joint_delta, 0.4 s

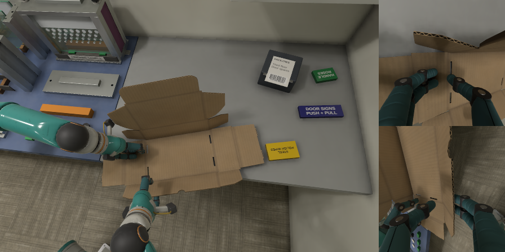R joints 79 69 -45 123 -114 68 28, 529 -116 833, 41 39 -82, -60 -56 -57, 28, tips 0 -21 145, 12 23 148, -12 25 148. L joints 102 47 -68 97 -112 72 26, 590 13 803, 34 -24 -91, 59 -70 40, 16, tips 0 18 146, 12 -16 147, -12 -14 146. Torso joints 358. Base. Camera 544 -319 1505, 29 32 -90, 60 -79 -8

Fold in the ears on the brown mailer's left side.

R645392447348591662462481t500500500i500491498m500489498 L491494492495492494501516i500491503m500476506 B500500500
